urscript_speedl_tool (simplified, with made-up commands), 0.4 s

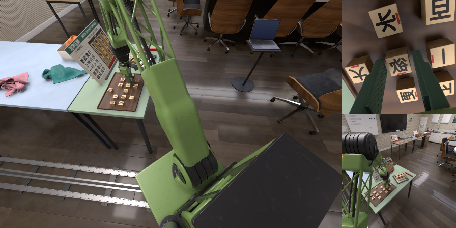R -292 649 742, 1 100 0, -7 0 -100, 37. Base. Camera 669, 0 82 57, 100 0 0

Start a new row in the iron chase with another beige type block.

speedl(in_tool([-0.001, 0.000, 0.005, 0.00, 0.00, 0.00]), a=5)
rq_move(164)
set_base([0.000, 0.000, 0.000])
